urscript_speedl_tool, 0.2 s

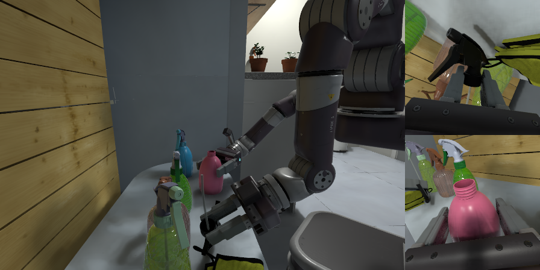R 24 247 618, -68 17 -71, -72 0 69, 80. L 17 258 337, -87 48 -10, 27 29 -92, 31. Camera 786, 0 21 98, 100 0 0

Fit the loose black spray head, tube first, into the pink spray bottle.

speedl(in_tool([0.000, 0.000, 0.000, 0.00, 0.00, 0.00]), a=5) # right
rq_move(54) # right
speedl(in_tool([-0.074, -0.061, -0.106, 0.09, -0.42, 0.81]), a=5) # left
rq_move(187) # left
